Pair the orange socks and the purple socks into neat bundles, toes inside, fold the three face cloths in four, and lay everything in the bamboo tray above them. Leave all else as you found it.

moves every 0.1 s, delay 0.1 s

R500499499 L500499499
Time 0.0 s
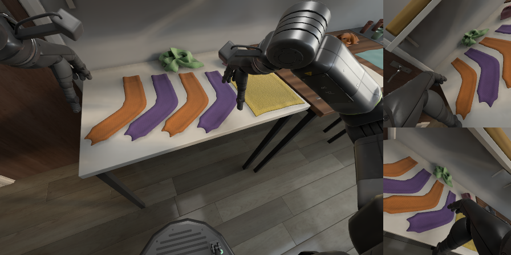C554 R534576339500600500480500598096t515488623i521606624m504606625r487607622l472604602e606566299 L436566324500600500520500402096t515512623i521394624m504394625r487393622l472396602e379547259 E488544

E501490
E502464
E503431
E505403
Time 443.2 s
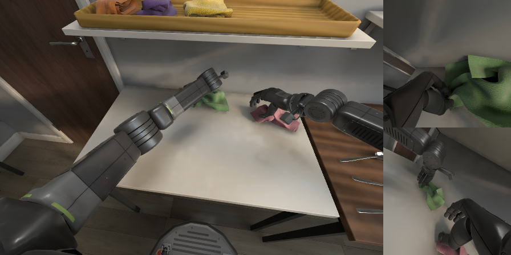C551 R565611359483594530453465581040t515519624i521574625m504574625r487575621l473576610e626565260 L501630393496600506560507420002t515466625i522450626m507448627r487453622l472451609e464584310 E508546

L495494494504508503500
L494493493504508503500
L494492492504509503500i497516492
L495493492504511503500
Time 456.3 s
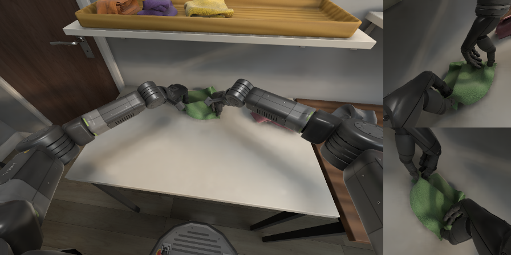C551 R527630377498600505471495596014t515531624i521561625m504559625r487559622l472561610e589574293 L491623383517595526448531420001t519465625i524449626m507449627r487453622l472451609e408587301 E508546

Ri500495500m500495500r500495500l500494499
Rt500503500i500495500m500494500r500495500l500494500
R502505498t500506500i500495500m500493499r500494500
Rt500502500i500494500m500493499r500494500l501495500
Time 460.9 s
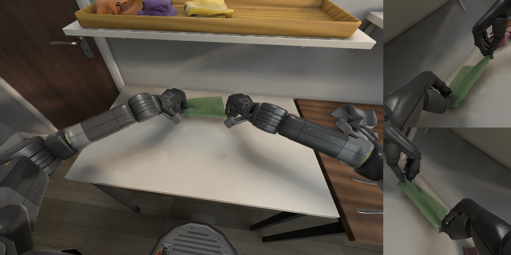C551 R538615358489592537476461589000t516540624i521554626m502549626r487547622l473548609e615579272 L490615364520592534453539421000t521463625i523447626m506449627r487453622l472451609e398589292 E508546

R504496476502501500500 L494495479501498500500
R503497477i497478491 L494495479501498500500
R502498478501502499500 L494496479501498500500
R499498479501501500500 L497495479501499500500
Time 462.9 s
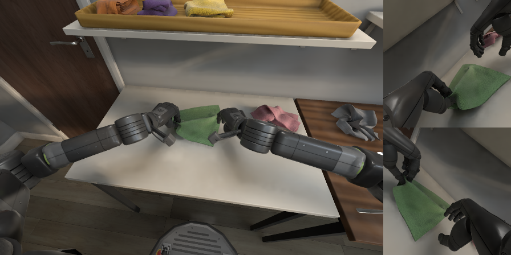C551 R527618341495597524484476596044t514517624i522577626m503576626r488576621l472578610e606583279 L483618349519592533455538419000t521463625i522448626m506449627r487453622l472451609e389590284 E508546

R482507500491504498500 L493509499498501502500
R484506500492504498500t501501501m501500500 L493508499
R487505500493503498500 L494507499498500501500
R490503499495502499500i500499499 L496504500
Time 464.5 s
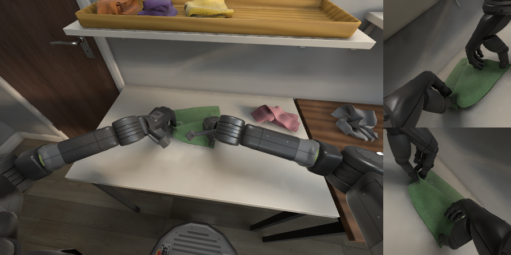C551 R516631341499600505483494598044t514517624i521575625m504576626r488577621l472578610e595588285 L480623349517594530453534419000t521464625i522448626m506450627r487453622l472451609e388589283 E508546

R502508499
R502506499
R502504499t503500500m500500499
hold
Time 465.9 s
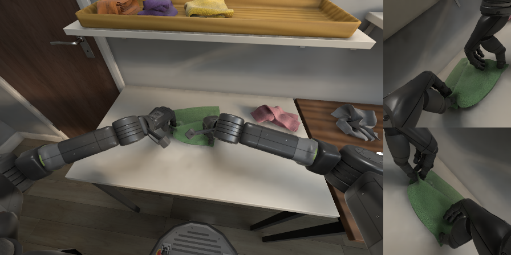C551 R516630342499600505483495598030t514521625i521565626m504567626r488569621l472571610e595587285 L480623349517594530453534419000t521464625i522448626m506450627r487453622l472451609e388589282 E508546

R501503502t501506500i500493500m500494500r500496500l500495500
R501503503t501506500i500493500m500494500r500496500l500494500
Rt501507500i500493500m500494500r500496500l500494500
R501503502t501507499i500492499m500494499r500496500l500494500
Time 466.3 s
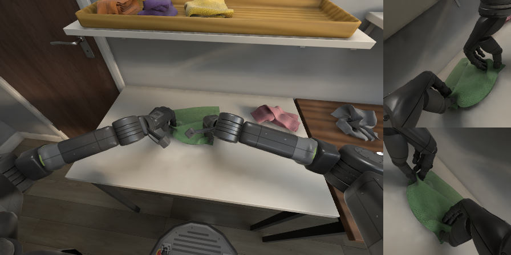C551 R516630343499600505483495598018t514526625i521557626m504560626r488564621l472564610e594587286 L480623349517594530453534419000t521464625i522448626m506450627r487453622l472451609e388589282 E508546

R501503502t501507500i500492499m500494500r500496500l500494500
R501503502t500506500i500493499m500494500r500496500l500494500
R501503502t500506500m500495500r500496500l501494500
R501504502t500501499m500494499r500496500l501494500
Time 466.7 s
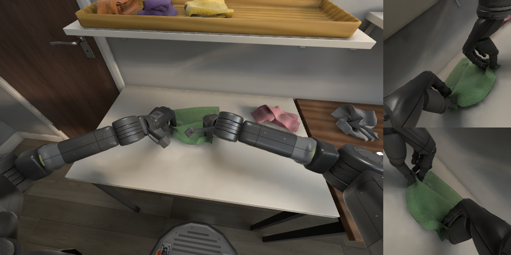C551 R516630343499600505483495598007t515530625i521550626m504554626r488559621l472557610e594587286 L480623349517594530453534419000t521464625i522448626m506450627r487453622l472451609e388589282 E508546

R501504502m500493499r500496500l500494499
Rt501516496i499493498m500496498r500491500l500495499
R502503500t503529491i498488495m500495496r500491500
Rt504537486i498484492m501493495
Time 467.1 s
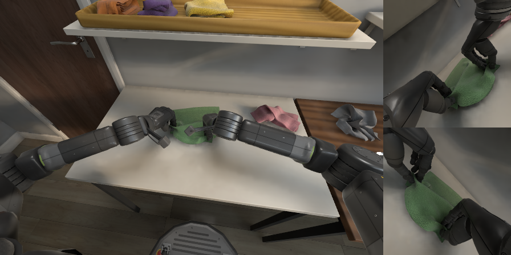C551 R516630344499600505483495598005t515530625i521549625m504550626r488552622l472550609e593587286 L480623349517594530453534419000t521464625i522448626m506450627r487453622l472451609e388589282 E508546

Rt504534486
Ri500482492
hold
Rt504533486
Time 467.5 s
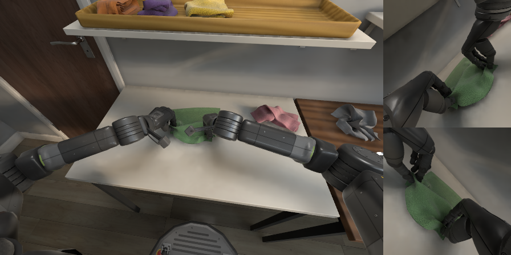C551 R516631344499600505483495598003t515533625i521550625m505551625r488549622l472549609e594587286 L480623349517594530453534419000t521464625i522448626m506450627r487453622l472451609e388589282 E508546

Ri497482491m500491495
R502501498501500500500 L501498499
R505497497503499501500 L501497498500501500500
R508493495506499501500m500490495 L502496498
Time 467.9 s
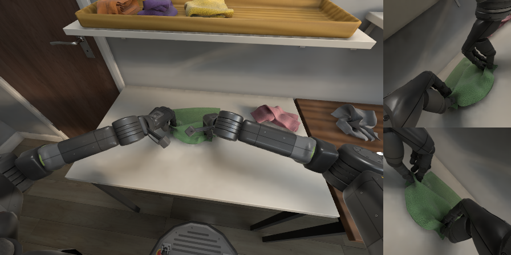C551 R516630344499600507483493598003t516533625i523550626m505551626r488549622l472549609e595587285 L480623349517594530453534419000t521464625i522448626m506450627r487453622l472451609e388589282 E508546

R510489495507499502500t503533486 L502494497
R510485494508498502500 L502493496
R510483493508498502500 L502491496
R510483492508498501500 L502490496
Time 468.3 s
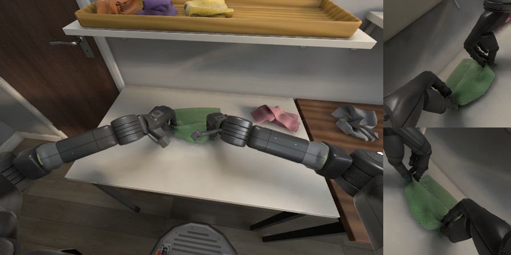C551 R520625342496598517481483597003t516534625i523551626m505551626r488549622l472549609e600587281 L480620348517594530452534419000t521464625i522448626m506450627r487453622l472451609e387588282 E508546

R509483493508499501500 L502489495
R509482493507499502500 L502488495500500499500
R509481492507499502500 L502487494501501499500
R508481492506498502500 L502486493
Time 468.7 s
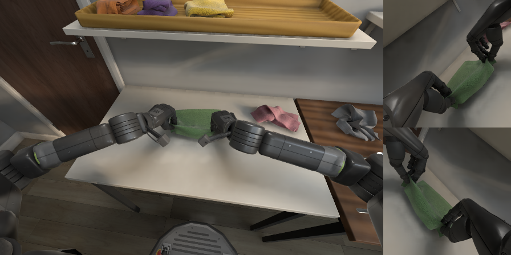C551 R523618340494596527480473594002t516534625i523551626m504552626r488549622l472549609e606586277 L481616346518594530452535419000t521464625i522448626m506450627r487453622l472451609e387587283 E508546

R508482492506499501500e512492493 L501485493501500500500
R507482492505499501500 L501484493
R506484492505499500500 L500485494501500499500
R505485493504499500500 L500485494501500499500
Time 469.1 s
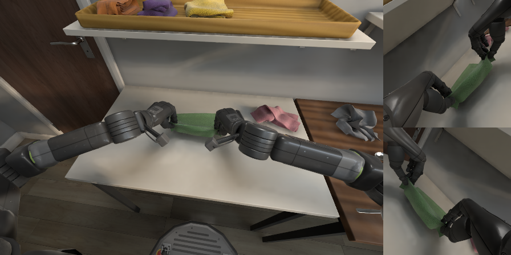C551 R525612338491594533478465591002t516535625i523552626m504552626r488549622l472549609e610584275 L482611344519593531452536420000t521463625i522448626m506450627r487453622l472451609e387586284 E508546

R505487493503500500500 L499486494
R504490495 L499489495501499500500
R503495497501500500500
hold
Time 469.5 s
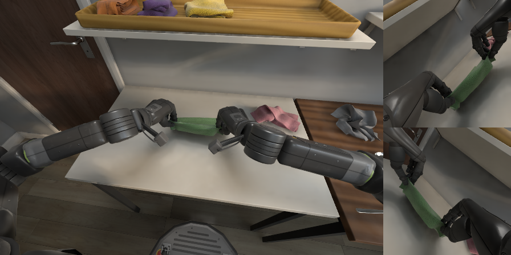C551 R525608336491593536478463590002t516535625i523552626m504552626r488549622l472549609e611583274 L482607342519593532453537420000t521463625i523447626m506450627r487453622l472451609e386585284 E508546

hold
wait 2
R502502499499500499500 L499502498500501501500
R501505498498500499500 L499505497499501501500
R500508496497500499500 L499508495498501501500
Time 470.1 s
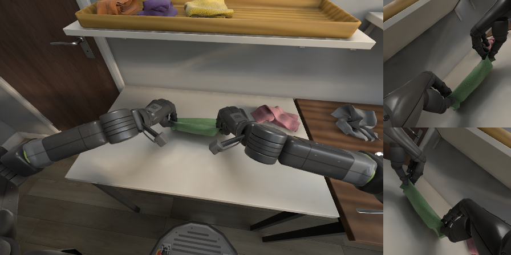C551 R525609335491593535477463590002t516535625i523552626m504552626r488549622l472549609e611583274 L482608342519593532452537420000t521463625i523447626m506450627r487453622l472451609e386585284 E508546

R500509495497499499500 L500510495497501501500
R500510495497499499500 L500511494497502502500
R499510496497499499500 L500511494
R499509496497499499500 L500509495498501502500
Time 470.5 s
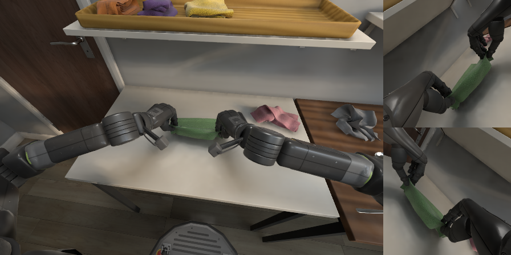C551 R525612334491594532476467591002t516535625i523552626m504552626r488549622l472549609e611584273 L482612340518594528450533420000t521464625i522448626m506450627r487453622l472451609e386586283 E508546

R499507496498499499500 L500508495498501501500
R500504497
L500502498
hold
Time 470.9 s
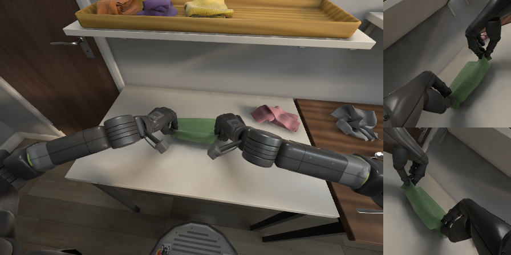C551 R524615333492595530475469592002t516535625i523552626m504552626r488549622l472549609e611585273 L482615339517595526449531420000t521464625i522448626m506450627r487453622l472451609e386586283 E508546

hold
B496500500
R500499499 B485500500
B469500500
B455500500
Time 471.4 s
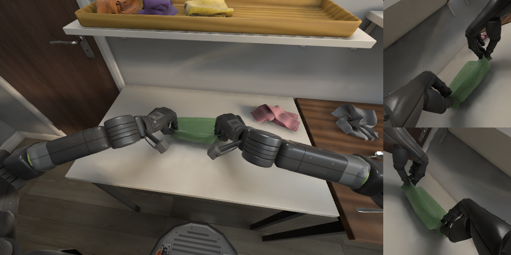C552 R524615332492595529475469592002t516535625i523552626m504552626r488549622l472549609e610585269 L482615338517595526449531420000t521464625i522448626m506450627r487453622l472451609e386586278 E508546

B447500500
B446500500
B451500500
R501502505499500500500 B460500500
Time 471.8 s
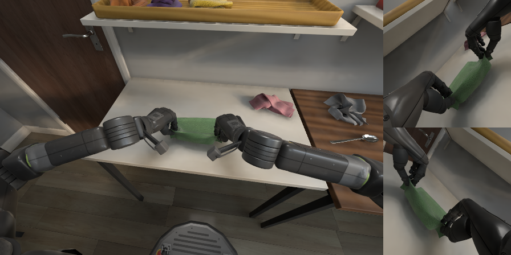C551 R524614333492595530475468591002t516535625i523552626m504552626r488549622l472549609e610585272 L482614339517595527449532420000t521464625i522448626m506450627r487453622l472451609e386586281 E508546

R501501503 B476500500
hold
hold
hold
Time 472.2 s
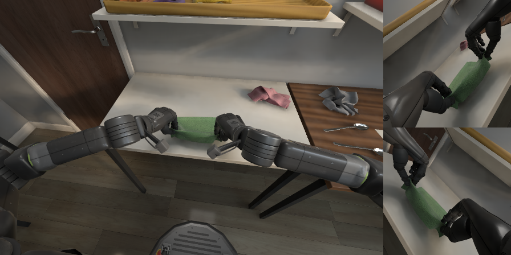C551 R524614334492595530475469592002t516535625i523552626m504552626r488549622l472549609e611585275 L482614340517595527449532420000t521464625i522448626m506450627r487453622l472451609e387586285 E508546

hold
hold
hold
hold
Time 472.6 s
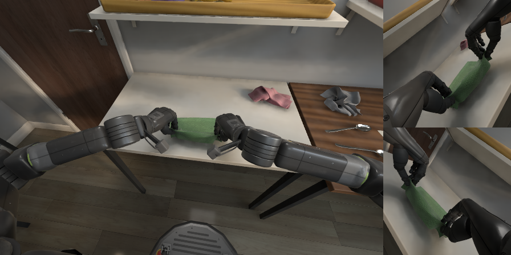C551 R524615333492595530475469592002t516535625i523552626m504552626r488549622l472549609e611585273 L482615339517595526449531420000t521464625i522448626m506450627r487453622l472451609e386586283 E508546

hold
hold
hold
hold
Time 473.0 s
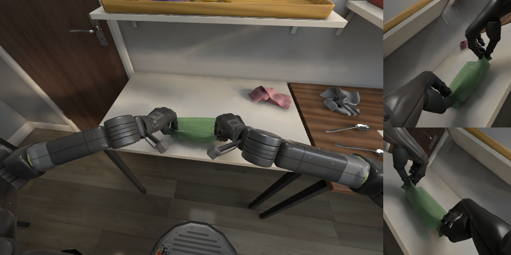C551 R524615333492595530475469592002t516535625i523552626m504552626r488549622l472549609e611585273 L482615339517595526449531420000t521464625i522448626m506450627r487453622l472451609e386586283 E508546

R500499501498499500500 L500499500498499500500
R501499504496497501500 L500499501496498500500
R501499506494496501500 L500499503494498500500
R502499507493496501500 L501500503493497500500
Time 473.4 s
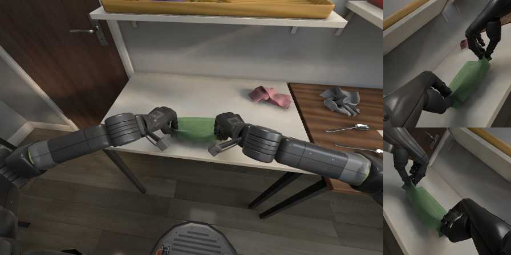C551 R524615334490596525472473592002t516534625i523551626m504552626r488549622l472549609e611583274 L482615339517596522451527417000t521464625i522448626m506450627r487453622l472451609e387586284 E508546

R501499508492496501500 L501500504492497500500
R501499509492495501500 L500500504491497500500
R501499509492495501500 L500501505491497501500
R501499509491496501500 L500501505491497501500
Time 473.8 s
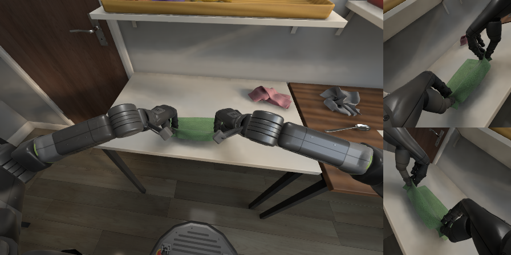C551 R524615337488598513467483593002t516534625i523551626m504552626r488549622l472549609e611580276 L482616341515598512454517413000t521464625i522448626m506450627r487453622l472451609e390585287 E508546

R501500510490496501500 L501502506490498501500
R501500511490496501500 L500502506490498500500
R500500512490497501500 L500502507490498501500
R501500512490498501500 L500502507490499501500
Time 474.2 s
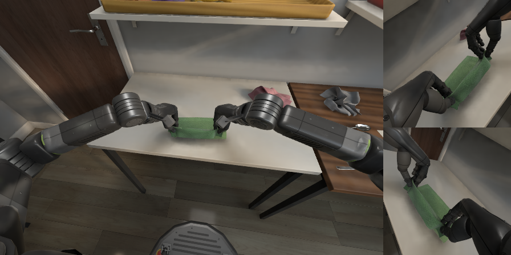C551 R524615341486599499462496592002t516534625i523551626m504551626r488548622l472549609e609576279 L482617343514599498457505410000t521464625i522448626m506450627r487453622l472451609e393585291 E508546

R501502512490499501500 L501503508490500501500
R501503512490499500500r500499500 L501504508489500501500
R500504513490499500500 L501504508490500501500
R500505513490499499500 L500505509490500501500
